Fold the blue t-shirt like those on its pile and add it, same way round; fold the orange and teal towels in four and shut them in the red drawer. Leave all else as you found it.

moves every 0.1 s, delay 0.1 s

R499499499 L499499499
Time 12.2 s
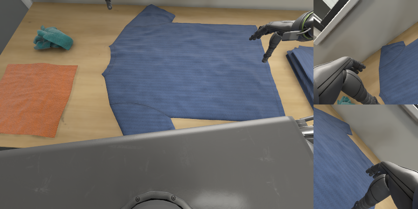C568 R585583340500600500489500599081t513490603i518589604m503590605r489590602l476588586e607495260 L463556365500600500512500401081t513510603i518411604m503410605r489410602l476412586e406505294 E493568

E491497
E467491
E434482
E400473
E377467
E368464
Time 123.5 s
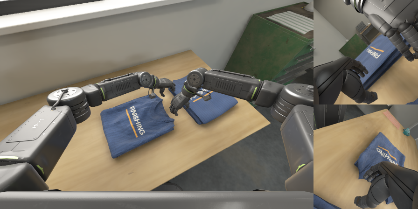C554 R529635342523597511412526461046t512510604i518568605m503569605r490569602l476571592e590566301 L514635372524597510412526461046t513490605i518432605m503431606r489431602l477429592e433577309 E500554

R499499499
hold
hold
R499498498500504501500t500495500i500506500m500505500r500505500l501503500 L498498499t500505500i500494500m500494500r500494500l501497500
R498496496500508501500t500491500i500509500m500509500r500509500l500508498 L496497499t500509500i500491500m500491500r500491500l501494499
R497494494500514502500 L494494499500500501500e497493502
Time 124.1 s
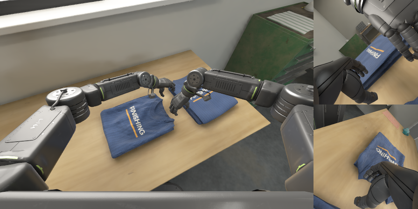C554 R528635342523597510411525462051t512508604i518571606m503571605r490572602l477573592e590566301 L513635372524597510412526461051t513492605i518429605m503428606r489428602l477427592e432577309 E500554

R496492493501519502500 L492493499500501502500l500495498
R495492492501522503500 L491492500499501502500
R495492492501524503500 L490492500499501502500
R495492492501524503500 L490492500499501502500
R495492492501524503500 L490492500499501503500
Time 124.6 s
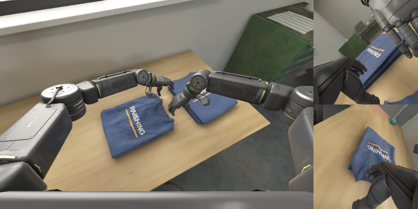C554 R527632339522597505403523488063t512501604i518577605m503577605r490578602l476579590e595566298 L510633373522597509411523462064t513499605i518423605m503423606r489422602l478423591e430574310 E500554

R495492492501524503500 L490493500
R495493492501524503500 L490493500499501503500
R495493493501524504500e508497494 L490494499
R495494493501524504500 L490494499499501502500
R494494493501524503500 L490495499499501502500
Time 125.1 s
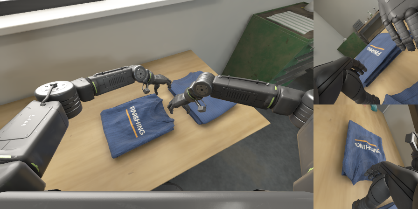C554 R525629337519598500404519521063t512501604i518577605m503577605r490578602l476579590e599565294 L506630373518598508410520462064t513499605i518423605m503423606r489422602l478423591e428572311 E500554

R494495492501524503500 L490495499499501503500
R494495492501524503500 L490496499499501503500
R494496493501524503500 L491496499
R494496493501525503500 L491496499499501502500
R494497494501525503500 L491496499499502502500
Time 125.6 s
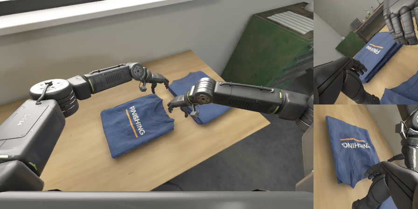C554 R523628334514599495416515551063t512501604i518577605m503577605r490578602l476579590e602565292 L502629373515599506408516463064t513499605i518423605m503423606r489422602l478423591e426570311 E500554

R493497493501524503500 L491497498499502502500
R493497494501524503500 L491497498499501503500
R493498493501524503500 L491498498
R493498494501524503500e495509501 L491498498499501503500
R493499494501524503500e494509502 L491499498
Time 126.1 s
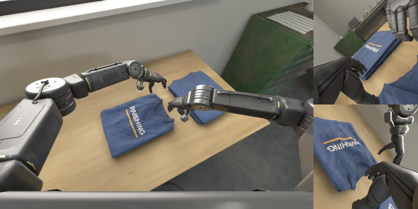C554 R520627332508599493437511577063t512501604i518577605m503577605r490578602l476579590e601569291 L499628373512599505407513465064t513499605i518423605m503423606r489422602l478423591e424569311 E500554

R493499494502524502500 L491499498499501502500
R493500494502524501500 L491499498
R492500494502524500500 L492499497500501502500
R492500494502524500500e483509510 L492500497
R491501493502525500500e481501516 L491501497500501502500
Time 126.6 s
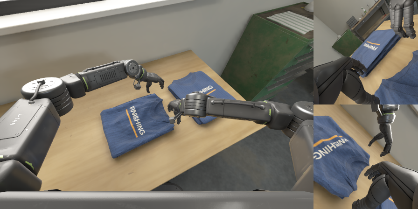C554 R517627330504600493465508593063t512501604i518577605m503577605r490578602l476579590e598574292 L496628373509599504407510466064t513499605i518423605m503423606r489422602l478423591e422568310 E500554

R490501493502524500500e477480527 L491501498
R490502494502524500500e470457537 L491501497499501501500
R491502495502524499500e461439543 L492502497499501501500
R493503496501525499500e453436540 L492502497499501501500
R494503496501525499500e448439534 L492503497
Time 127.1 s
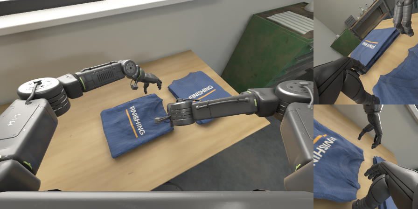C554 R513628328501600494498506600063t512501604i518577605m503577605r490578602l476579590e588565303 L492629372508600503406508467064t513499605i518423605m503423606r489422602l478423591e421568310 E500554

R494503496502525499500e443447527 L492503497500501502500e499503499
R493503496502525499500e442456520 L492504496e498499500
R493504496502525499500e443466514 L492504496500501502500
R492504496502525499500e447473510 L492504497
R492505496502525499500e449481506 L492504497499501501500
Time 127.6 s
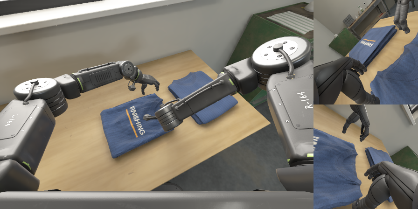C554 R510629326500600496532503595063t512501604i518577605m503577605r490578602l476579590e567544314 L489630371506600502405506468064t513499605i518423605m503423606r489422602l478423591e419568309 E500554

R491505496502524499500e451487503 L492504497499501501500
R490507495502524499500e454492501 L493506496499501502500
R490507496502524499500e458495499 L493506496
R490507496502524499500e461497498 L493506496500501502500
R490508496502524499500e465500497 L493507495
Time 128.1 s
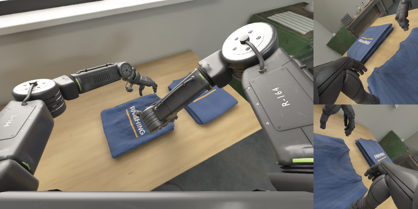C554 R507632325501600499561500579063t512501604i518577605m503577605r490578602l476579590e548538315 L486633370504600501405504469064t513499605i518423605m503423606r489422602l478423591e418568309 E500554

R490507496502523500500e470503497 L493507496500501501500
R491507496501520500500e475506497 L494506496500501501500
R494505497501516500500e480504497 L496504497
R497504498501510500500e487504498 L498502497
hold
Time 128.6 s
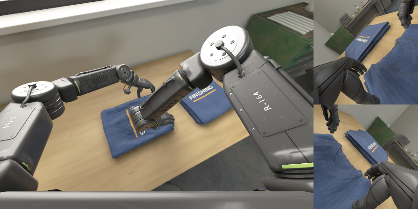C554 R503636324501600501581498558063t512501604i518577605m503577605r490578602l476579590e536539314 L483636369502600501405503470064t513499605i518423605m503423606r489422602l478423591e417570308 E500554

R500500499500502500500
hold
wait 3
L501499499
R502500499 L502499499
hold
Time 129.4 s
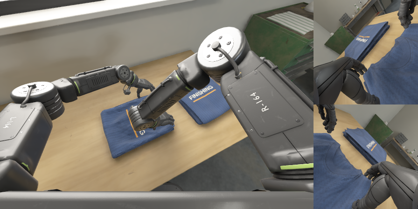C554 R503636324502600501583498556063t512501604i518577605m503577605r490578602l476579590e535540314 L483636369502600501405503470064t513499605i518423605m503423606r489422602l478423591e417570308 E500554

hold
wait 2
R501503499 L500503499
R501506499 L500506498
R500511499 L500512498499500501500
R499515499e500518501 L499516498
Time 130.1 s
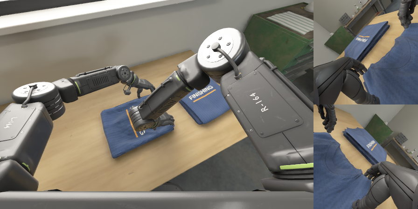C554 R503637324502600501583498556063t512501604i518577605m503577605r490578602l476579590e535541314 L483637369502600501405503470064t513499605i518423605m503423606r489422602l478423591e417570308 E500554

R499518498 L499518498
R499519497 L498519498
R500517498 L499516498
R500513498 L499513498
R500508499
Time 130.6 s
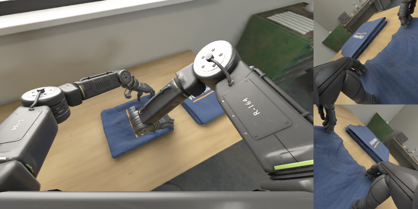C554 R503644324502600501583498556063t512501604i518577605m503577605r490578602l476579590e534547314 L483644369502600500405502470064t513499605i518423605m503423606r489422602l478423591e419574307 E500554

R500504499 L500504499
hold
hold
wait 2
R501500499
R501501499 L501501498
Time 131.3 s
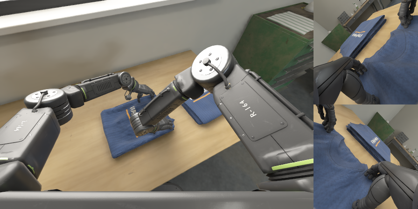C554 R503646324502600501583498556063t512501604i518577605m503577605r490578602l476579590e534549314 L482646369502600500405502470064t513499605i518423605m503422606r489422602l478423591e420576307 E500554

L501503498
R501501499 L501504499
R501501499 L501504499
L501504499
R500501499 L500505499
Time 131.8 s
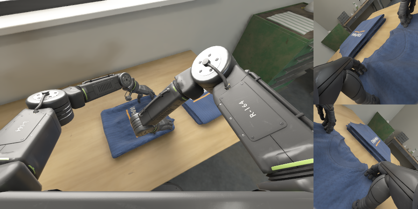C554 R503647324502600501583498556063t512501604i518577605m503577605r490578602l476579590e534550314 L482648369502600500405502470064t513499605i518423605m503422606r489422602l478423591e421577307 E500554

R500501499 L500505499
L500505499t499500500
R501501500 Lr500499500
R501502500 Li500499500
Lm500500499
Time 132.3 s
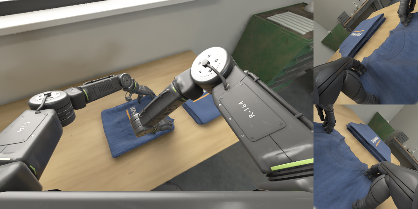C554 R503647324502600501583498556063t512501604i518577605m503577605r490578602l476579590e533550314 L482649369502600501405502470064t513499605i518423605m503422605r490422602l478423591e422577307 E500554

Lt498499499
hold
R500501500
R500502500 Lt498499500m500500501
L501503499i499500500
R501501499 Lr500500499
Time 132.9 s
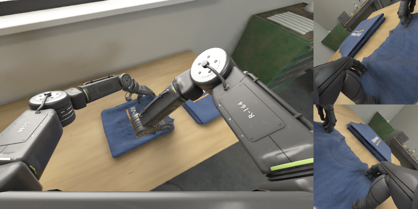C554 R503648324502600501583498556063t512501604i518577605m503577605r490578602l476579590e533551314 L482649369502600500405502470064t513499604i518422605m504422604r490422602l478423591e422578307 E500554

R501501499
R501502499 Lt498499501
Rt501499500
hold
Li500499500r499499501
L500504499
Rm501500501 Lm499500501
hold
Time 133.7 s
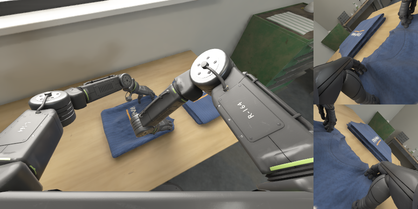C554 R503648324502600501583498556064t513501604i518577605m504578606r490578602l476579590e533551315 L483649369502600501405502470064t513499605i518423605m503423606r489421602l477422591e422578307 E500554

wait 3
Rt500505501i500497500m500497500r500496500l501491502 Lt499497500i500503500m500504500r500504500l500504501
R501502500t500506500i500496500m500496499r500495500l501490502 L500503499t500497500i500505500m500505500l500505501
Ri500496500m500495499r500495500l500491501 Lr500505500l499505501
Ri500496500m500495500r500495500l500495500 Lt500496500i500505500m500505500r500505500l499502499
R501502500t500505500i500495500m500495500r500495500l500496500 Lt500495500i500505500m500505500r500505500
Rt500506500m500495500r500495500l500495500 Li500506500m500505500r500505500
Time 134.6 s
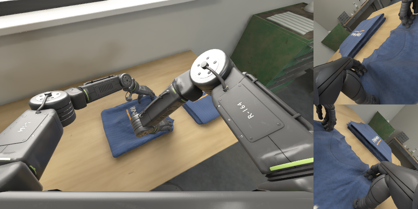C554 R503649324501600501583498556056t513504604i518573605m504573605r490572602l477568592e533552314 L483649369502600501405502470061t513499605i518426605m503426605r489427602l477430593e422578307 E500554

Ri500495500m500495500r500495500l500495500 Lt500495500i500506500m500505500r500505500l500503499
R500502499t500506500i500495500m500495500r500495500l500495500 Lt500494500m500505500r500505500l500505500
Ri500495500m500495500r500495500l500495500 Li500505500m500505500r500505500l500506500
Rt500506500i500495500m500495500r500495500l500495500 Lt500494500i500505500m500505500r500505500l500506500
R501502499t500506500i500495500m500495500r500495500l500495500 L499504498t500494500i500505500m500505500r500505500l500506500
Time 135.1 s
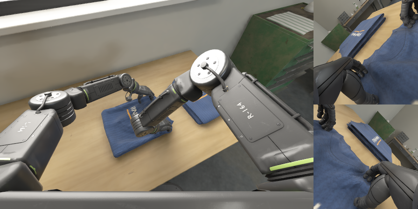C554 R502649324501600501583498556047t513508604i518567605m504567605r490565602l477560592e533552314 L483649369502600501405502470053t513496604i517430605m503431605r489434602l477435591e422578307 E500554

Ri500495500m500495500r500495500l500495500 Lt500494500i500505500m500505500r500505500l500506500
R501503500t500506500i500495500m500495500r500495500l500495500 Lt500493500i500505500m500505500r500505500l500505500
Rt500506500i500494500m500495500r500495500l500495500 Li500505500m500505500r500506500l500505500
Ri500494500m500495500r500495500l500495500 L500503499t500493500i500505500m500505500r500506500l500505500
Rt500506500i500494500m500495500r500495500l500495500 Lt500493500i500505500m500505500r500506500l500505500
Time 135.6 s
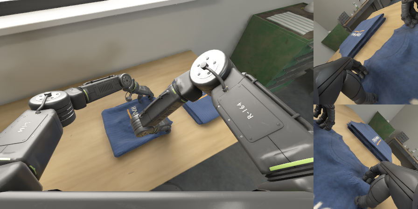C554 R502649325501600501583498556039t513510604i518562606m504561605r490557602l477553592e533552314 L483649369502600501405502470045t513493604i517435605m503437605r489440602l477443591e422578307 E500554

R501502499t500507500i500493500m500495500r500495500l500495500 L500504499t500493500i500505500m500505500r500506500l500504500
Ri500493499m500495500r500495500l500495500 Lt500493500i500505500m500505500r500506500l500505500
Rt500502500i500492499m500495500r500495500l500494500 Lt500493500i500505500m500505500r500506499l500504500
R501503499i500492499m500495500r500495500l501494500 Lt500493500i500505500m500505500r500507499l500505500
Rm500495500r500494500l501495500 Lt500498500i500506500m500506500r501506499l500505500
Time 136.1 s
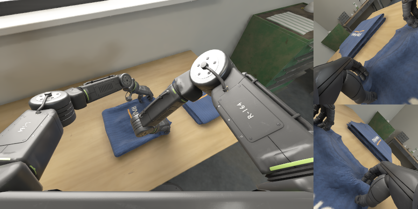C554 R503649325501600501583498556031t513512605i518555606m504555605r490551602l476545592e533552314 L483649370502600501405502470037t513490604i518439605m503442605r489449603l477451592e422578307 E500554

Ri499493500m500494500r500494500 L499503499t500498500i500506500m500506500r501506500l500505500
Ri499493500m500494500r500494499 Li500506500m500506500r500505500l500505500
Ri499492499m500494499r500493499 Li500507500m500506500r500505500l501505500
Ri500490498m500493499r500494499 Li500507499m500507499r500506500
Ri500491498r500495500 Li500508499m500507499r500506499
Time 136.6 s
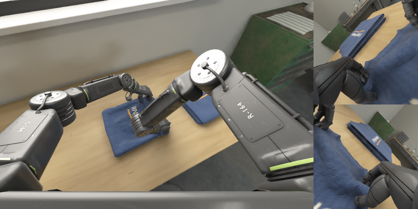C554 R503649325501600501583498556027t513510605i518549607m504549606r490543602l477540592e533552314 L483648370502600501405502470033t513491605i518445606m503447606r489456603l476458592e422578307 E500554

R500502499i500497499m500494500 Li500508499m500507499l500501500
Rm500494500 Lm500506500
R499503499m500494499 L498504498i500507499m500506499
Rt501519498i499492498m500496498 Li500502499m500507499
R499503498t502533492i499485494m500493495 Lt501481498i499507498m501504498r501500500l500498500
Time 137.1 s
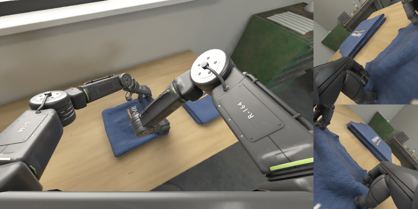C554 R503649325501600501583498556023t513509605i518545606m503544607r489539603l477540592e533552314 L483648370502600501405502470027t513492605i518451606m503454606r489461602l477460592e422578307 E500554

Rt504544484i498479490m501489493 Lt502467493i499514494m501507496l500499500
Rt503542483i497479489m501488494 Lt504456485i499521491m501511494r500501500
Rr502494496 Lt503460484i498520491m501511495l500501500
Ri497479489m501489495r502493496 Li498519491m502511495
Rt503539482i496478487m500487494 Lt503463483i498520490m503511495
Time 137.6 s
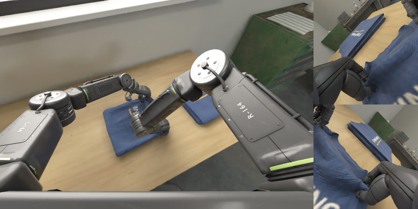C554 R503649325502600501583498556009t514520604i518542605m504541605r489540603l477540592e533552314 L483649369502600501405502470008t514479604i517457604m502459604r489460603l477459592e422578307 E500554

Rr501496498 Lt503462483i497521490m503512495
Rt503540482 Lt503461482
Ri496479488 Li497521488
Lt503459481i497521488
hold
Rt503540481r500497498 Li497521488
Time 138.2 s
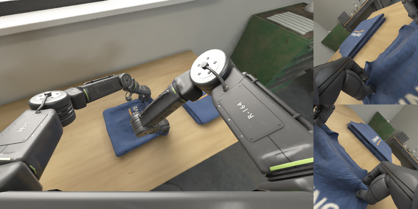C554 R502649325501600501583498556008t515520605i518541605m504540606r490538602l477540592e533552314 L483648369502600501405502470007t515480605i518460605m503461606r489461603l477460592e422578307 E500554

hold
hold
hold
hold
R501502499
hold
R501503499
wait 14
R501500499 L499502499
R501497499 L499499499
R501493499500500501500 L499494498
R501489499 L499490498499500501500
R501486499 L499486498
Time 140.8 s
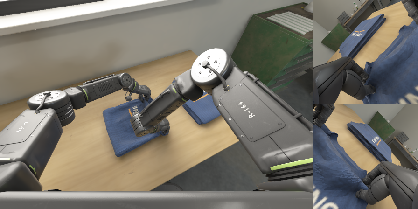C554 R503648324501600501583499556008t515520605i518541605m504540606r490537601l477540592e534551314 L482648369502600500404502470006t515479605i518459605m503461606r489461603l477460592e421577307 E500554

R501484499500499500500 L499484498
R501483499500499500500 L499483498500499501500
R500483499e502485500 L499483498
R500483499e502483500 L499483498
R500484499500499501500e502486500 L499484498
